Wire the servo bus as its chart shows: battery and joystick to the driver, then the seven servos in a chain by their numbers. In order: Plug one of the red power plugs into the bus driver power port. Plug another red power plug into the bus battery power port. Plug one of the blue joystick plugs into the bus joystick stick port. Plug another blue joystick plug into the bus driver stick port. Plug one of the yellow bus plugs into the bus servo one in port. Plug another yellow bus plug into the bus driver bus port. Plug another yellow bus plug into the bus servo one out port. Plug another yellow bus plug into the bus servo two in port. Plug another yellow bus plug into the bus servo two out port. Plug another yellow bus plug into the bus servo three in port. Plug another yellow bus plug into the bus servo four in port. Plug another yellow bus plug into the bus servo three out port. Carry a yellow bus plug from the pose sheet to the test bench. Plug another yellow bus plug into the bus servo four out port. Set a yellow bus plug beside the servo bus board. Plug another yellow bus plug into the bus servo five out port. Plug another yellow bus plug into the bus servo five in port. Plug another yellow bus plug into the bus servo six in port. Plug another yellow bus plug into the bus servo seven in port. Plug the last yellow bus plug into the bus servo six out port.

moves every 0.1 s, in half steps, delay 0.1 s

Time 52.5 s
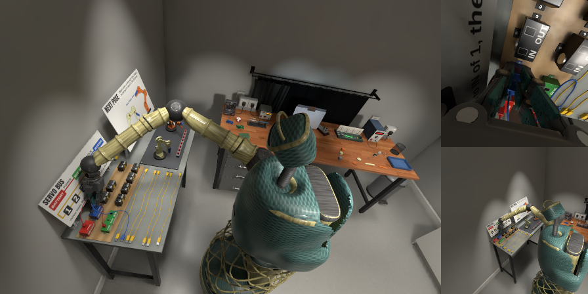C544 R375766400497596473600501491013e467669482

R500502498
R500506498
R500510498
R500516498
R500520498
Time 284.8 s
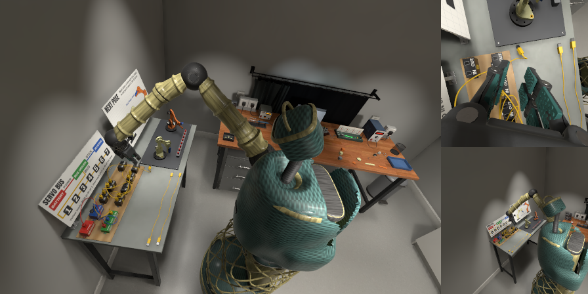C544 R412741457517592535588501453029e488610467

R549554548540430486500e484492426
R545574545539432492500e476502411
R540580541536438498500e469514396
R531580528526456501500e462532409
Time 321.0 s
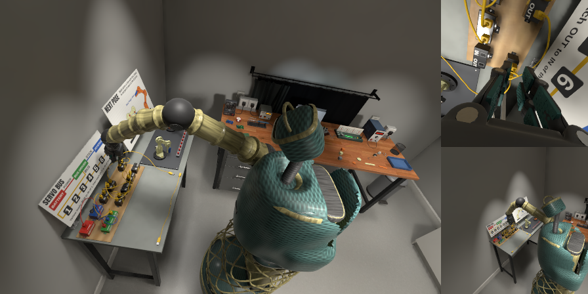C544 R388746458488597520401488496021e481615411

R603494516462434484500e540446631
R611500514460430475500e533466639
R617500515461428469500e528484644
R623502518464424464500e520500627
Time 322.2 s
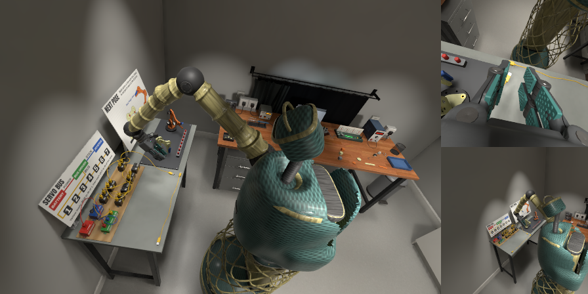C544 R448743468571570493491499400027e483612454

R504564500499494452500
R506578501498498460500
R508584499499500470500
R512582497500500482500
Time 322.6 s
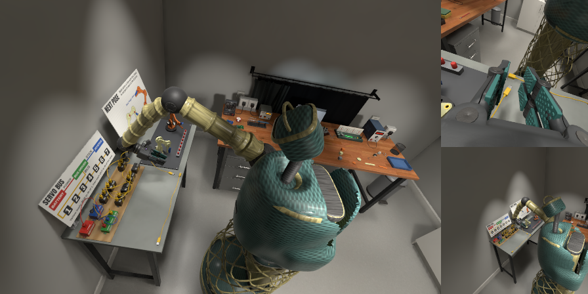C544 R449755469590543498498500400027e468636451

R514578498501500492500
R512562497
R508542499
R504520498
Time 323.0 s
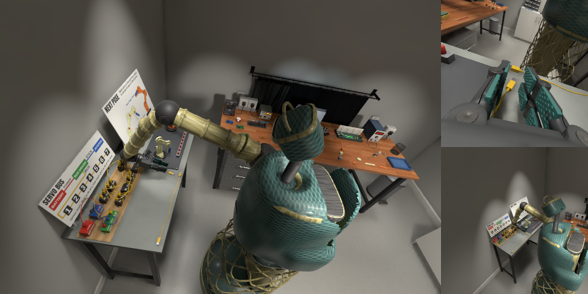C544 R451771468594535498498500400027e462652451

hold
hold
R500498500
hold
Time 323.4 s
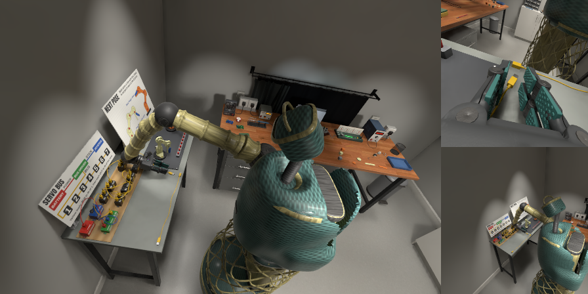C544 R451774468594535498498500400027e461653451

hold
R506500499
R514500498
R522502498
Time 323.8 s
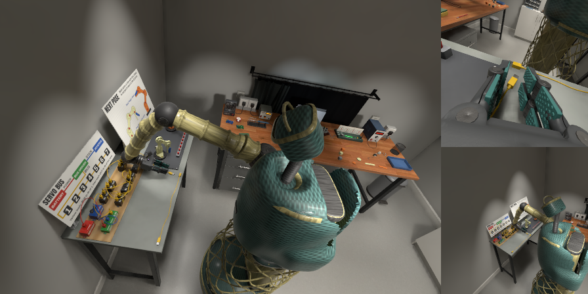C544 R452774468594535498498500400027e461653451

R526504499
R524508499
R516512500
R508512499
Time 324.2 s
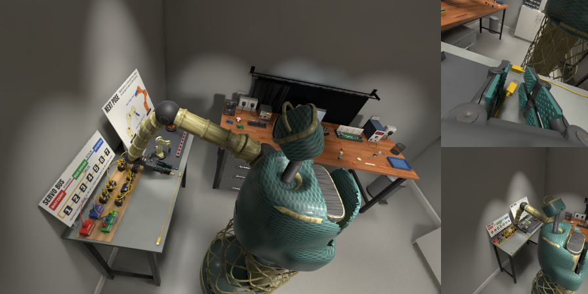C544 R457775468593535498498500400027e462652452

R504510498
hold
hold
R500500500500498502473
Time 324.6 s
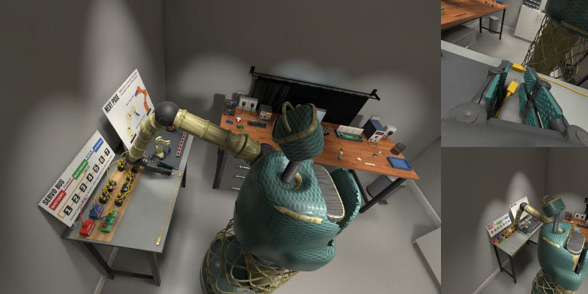C544 R458777468594535498498500400027e462653452

hold
R500500500500500500500
hold
hold
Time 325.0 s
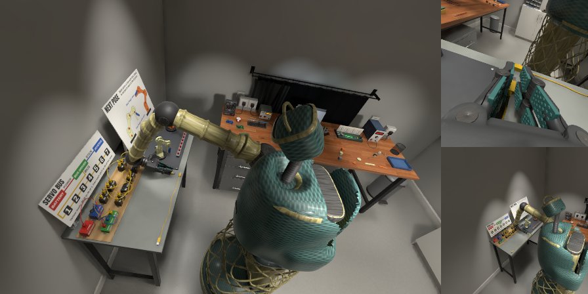C544 R458777468593536499499500400013e462653452

hold
R500484498
R500464500
R496434500500496504500
R490410501499492508500
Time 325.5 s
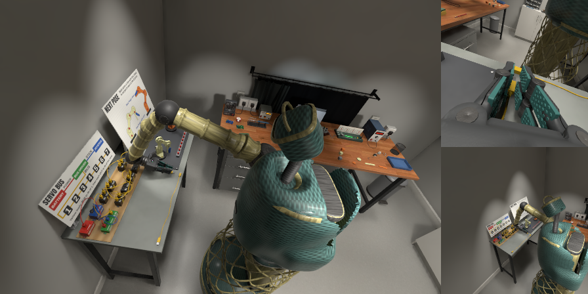C544 R458774468593536499499500400013e463650451

R474394501500480520500
R459390503498468532500
R445394506493458544500
R437406505488452549500
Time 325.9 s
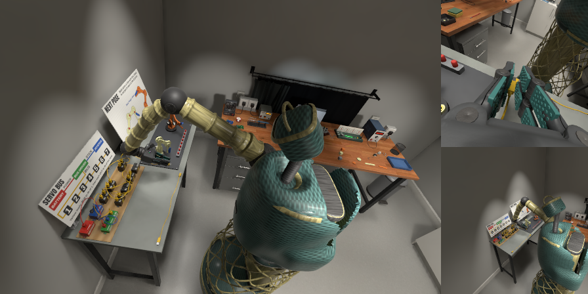C544 R453753469586549511513500401013e472628447

R433434507484450551500
R433462507478448550500
R431484506472448549500e567436552
R431496506469448547500e560452577
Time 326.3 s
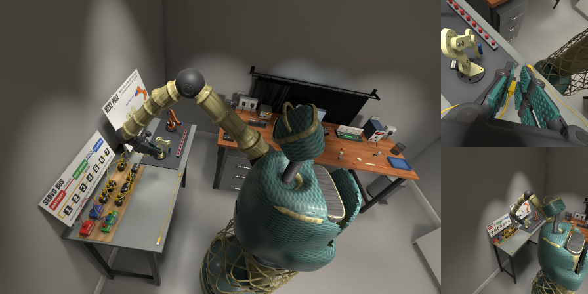C544 R439738470555578529548499412013e488605446

R433502505465450542500e555470601
R433504503459450540500e554490625
R433504503456450535500e548508632
R433508505452448533500e536524625
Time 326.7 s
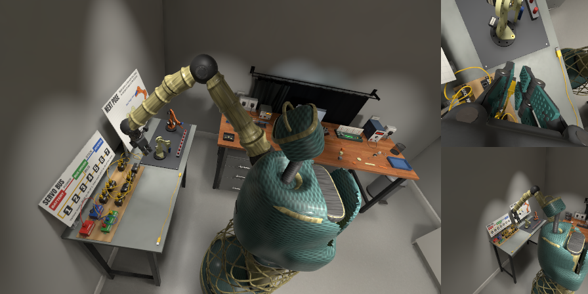C544 R424738471518596520577499437013e499598466

R433522503449448526500e518550623
R436540501449450522500e502582629
R441562501452456517500e491616638
R451576503456464511500e484636629
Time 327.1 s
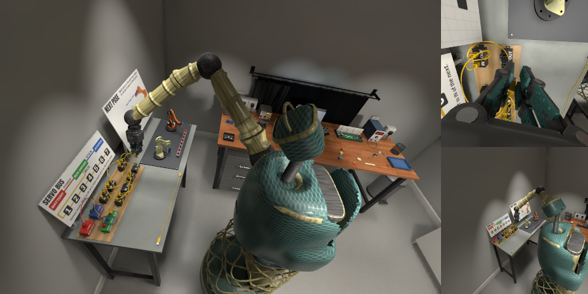C544 R410742470497599487596499471013e503608491

R469580505471476507500
R486572502483488504500
R498554496
R502532496
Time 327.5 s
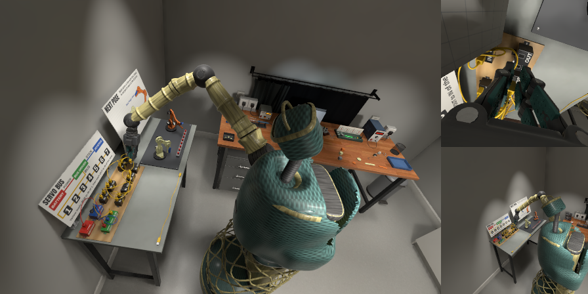C544 R402757471497594465600500491013e498631509

R502516498500500500500
hold
hold
hold
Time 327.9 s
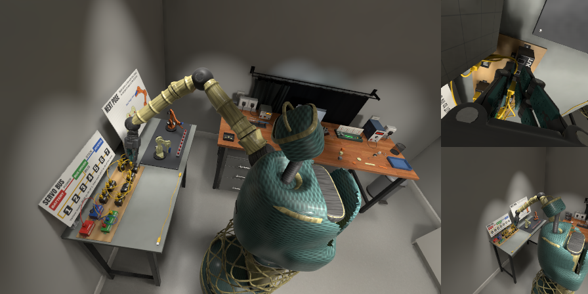C544 R402762471497593464600500491013e497635510

hold
hold
hold
R500498498
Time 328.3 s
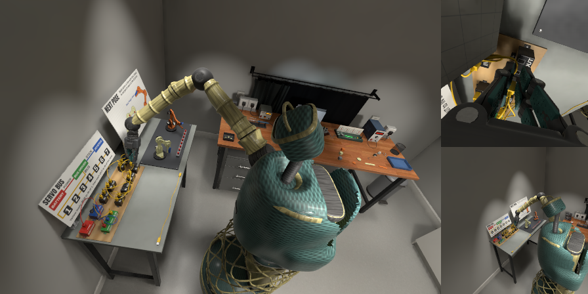C544 R402762471497593464600500491013e497635510

hold
hold
hold
hold
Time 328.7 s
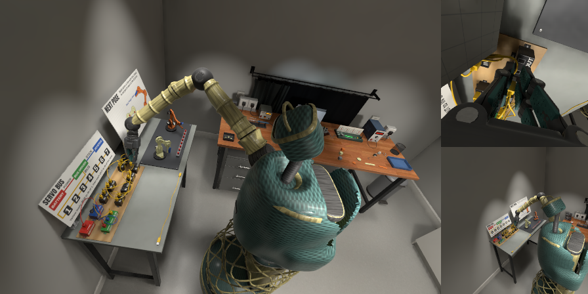C544 R402761471497593464600500491013e497635510

R504500498
R508502499
R510504499
R510504499
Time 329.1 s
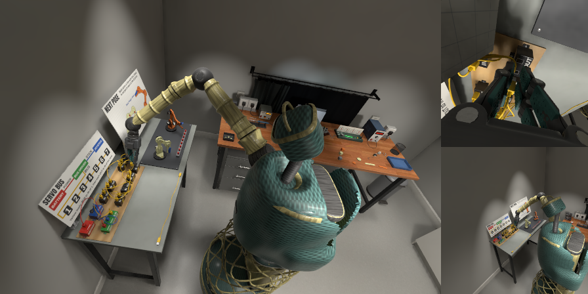C544 R403762471497593464600500491013e497634511

R510504497
R512504497
R512504497
R512502499
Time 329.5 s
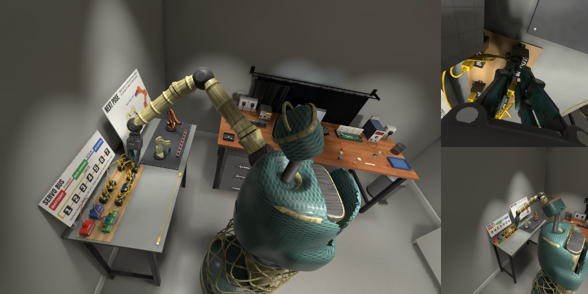C544 R405763471497593464600500491013e498634511

R510504499
R510504499
R508506499
R504508498
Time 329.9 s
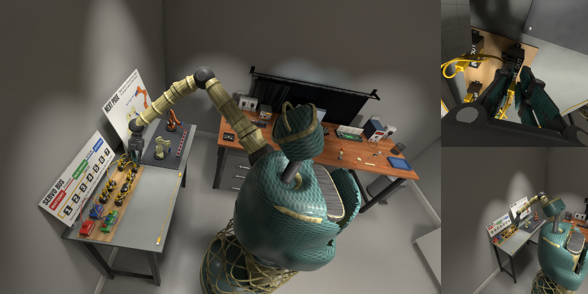C544 R407764471497593464600500491013e499634512

R502508498
R500506498502500500500
R500504498
R500504498
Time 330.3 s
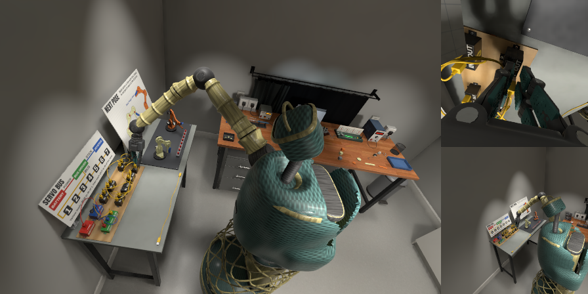C544 R408766471497594465600500491013e499634512

R500504500
R500498500
hold
hold
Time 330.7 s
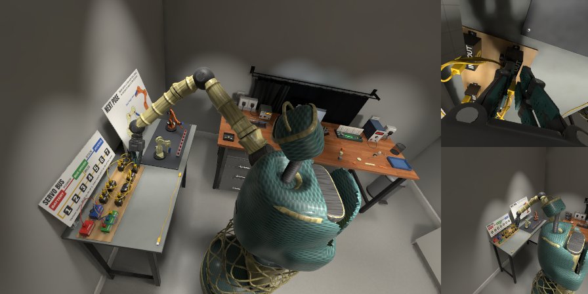C544 R408766471497594465600500491013e498634512

hold
hold
R500500498
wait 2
R500498500
R498498500498500500500
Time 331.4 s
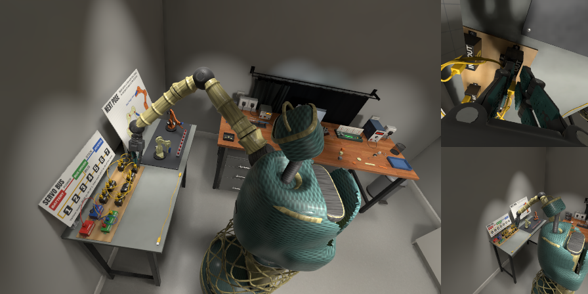C544 R408766471497594465600500491013e498634512

R496498502
R492500501
R490498499
R490498499
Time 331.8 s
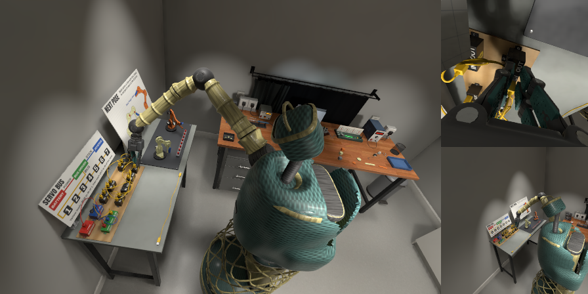C544 R406766471497593464600500491013e498635512

R490498501
R488500501
R488500501
R488500499
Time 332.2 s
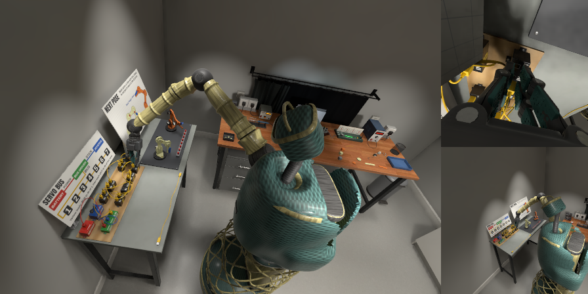C544 R404766471497593464600500491013e497636511

R488498499
R490498499
R492498499
hold
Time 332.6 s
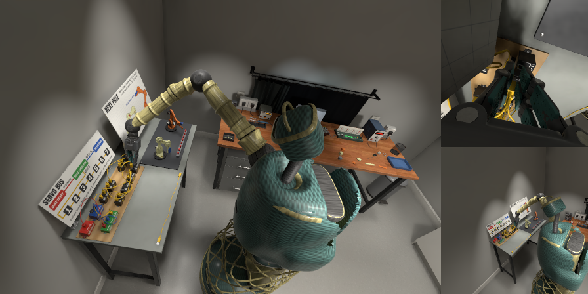C544 R401766471497593464600500491013e495637511

R502498498
R508498499
R512498499
R512500497
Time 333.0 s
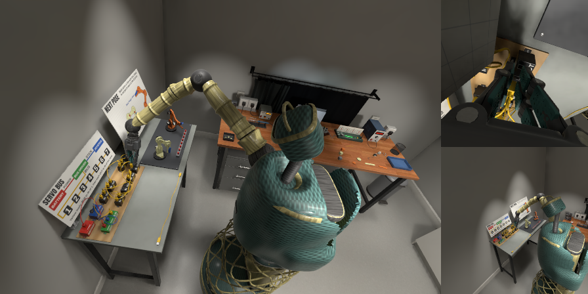C544 R402766471497593464600500491013e496637511

R508500497
R504500498
hold
hold
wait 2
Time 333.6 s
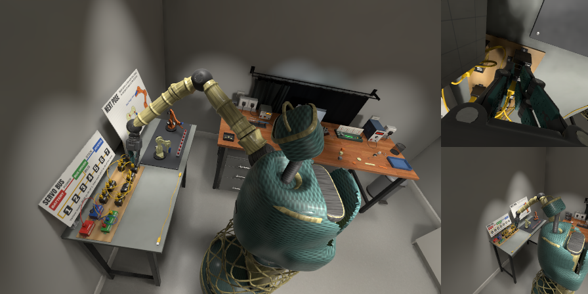C544 R404766471497593464600500491013e496636511

R500498498
hold
hold
R502498498
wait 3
R502502500
R502504500
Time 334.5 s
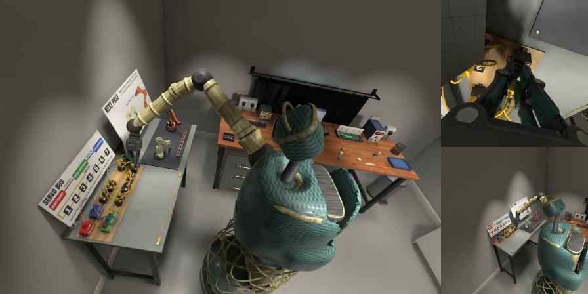C544 R404766471497593464600500491013e497636511

R500504498
R500504498
R500508498502500502500
R500510498
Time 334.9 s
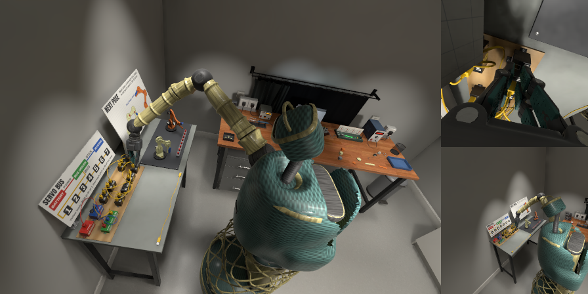C544 R404766471497593464600500491013e497637511

R500500498500500500500
R498500498500500498500
hold
hold
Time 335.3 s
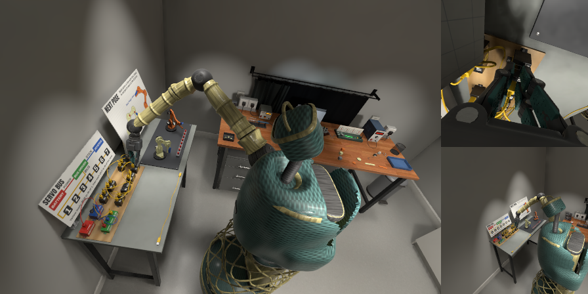C544 R404766471497593464600500491013e497637512

hold
hold
R500502500
R500506500502500500500
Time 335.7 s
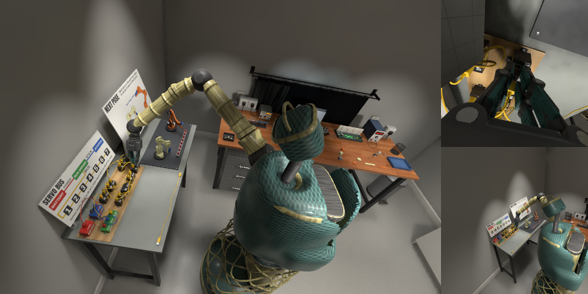C544 R404766471497593464600500491013e496637511

R502508498
R502512498
R502514498
R502516500
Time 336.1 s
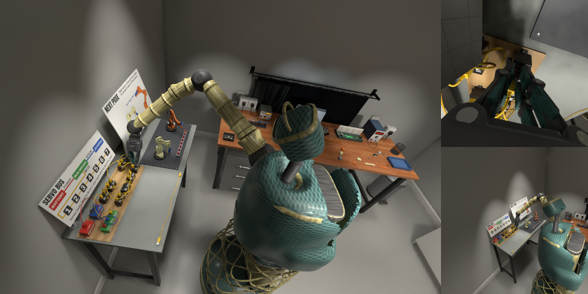C544 R404768471496593464600501491013e496637511

R502516500
R502520498
R502524498
R502522498
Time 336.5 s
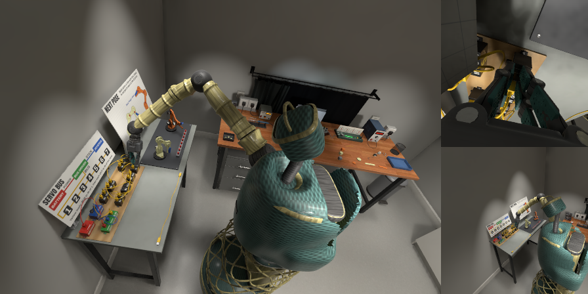C544 R404769471496593464600501491013e496639512

R502528500
R502532500
R500502500
hold
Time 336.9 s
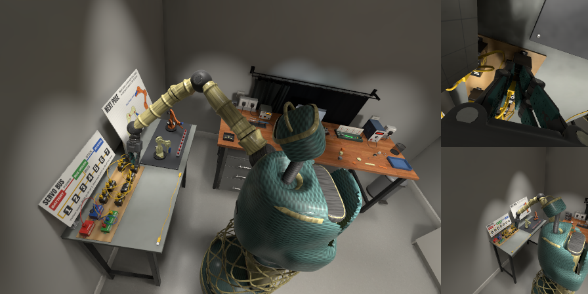C544 R404769471496594465600500491013e495638511

hold
hold
hold
hold
